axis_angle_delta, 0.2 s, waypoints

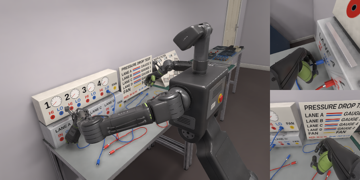R 486 -191 187, 12 57 -81, 94 -33 -10, 4, tips 18 33 106, 18 61 108, 6 43 74, -10 40 67, -21 39 60. L 602 391 31, 47 -37 -81, 1 -91 42, 0, tips 17 -39 105, 18 -56 108, 7 -45 62, -10 -43 56, -22 -42 51. Base. Camera -298 785 738, 62 -66 -42, -75 -66 -6

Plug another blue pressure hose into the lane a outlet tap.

right position: 0.0 0.0 0.0; thumb: 0.0 0.0 0.0; index: 0.0 0.0 0.0; middle: 0.0 0.0 0.0; ring: 0.0 0.0 0.0; little: 0.0 0.0 0.0
left position: 1.2 -0.4 0.7; rotation: -0.16 -0.89 -0.43 0.8; thumb: 0.2 -1.0 -0.6; index: 0.3 1.2 -0.7; ring: 0.0 0.0 0.0; little: 0.0 0.0 0.0
base: 0.0 0.0 0.0
